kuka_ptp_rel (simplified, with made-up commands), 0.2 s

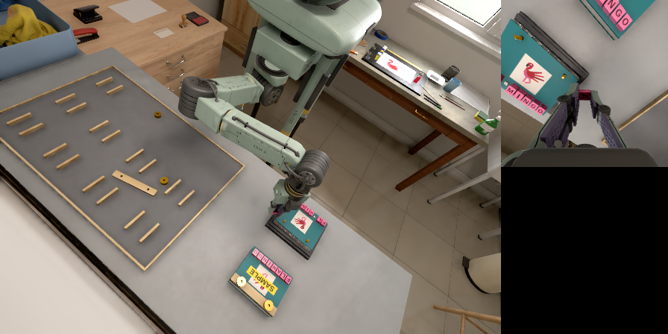R joints 14 106 -79 106 109 -96 53, 574 309 874, 0 -1 -100, 67 -75 1, 18. Torso joints 549. Base. Camera 990 278 1554, -58 -14 -80, -56 79 26

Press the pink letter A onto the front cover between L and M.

PTP_REL {A1 -6.62, A2 0.99, A3 -0.98, A4 -1.46, A5 0.39, A6 0.53, A7 -9.26}
GRIP(0.0)
SET_torso({t1 -1.0})
